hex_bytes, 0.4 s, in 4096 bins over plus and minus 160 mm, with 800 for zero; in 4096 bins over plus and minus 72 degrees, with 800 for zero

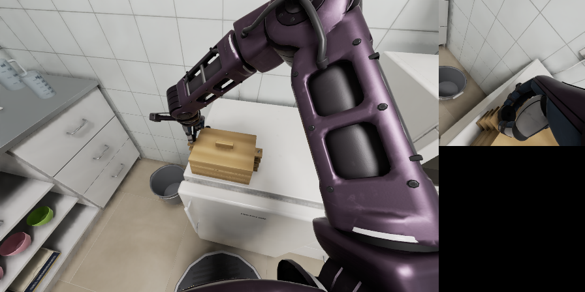R -95 400 378, -1 99 -15, 2 15 99, 21, tips 12 20 104, 20 54 105, 5 54 104, -9 35 48, -18 34 44. Base. Camera 513, 0 77 64, 100 0 0

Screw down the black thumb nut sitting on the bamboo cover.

7F87F080A7FD8C5D15E9E7F077F81E80B83281380183380E7FC8117F37FB80C7F2800800800
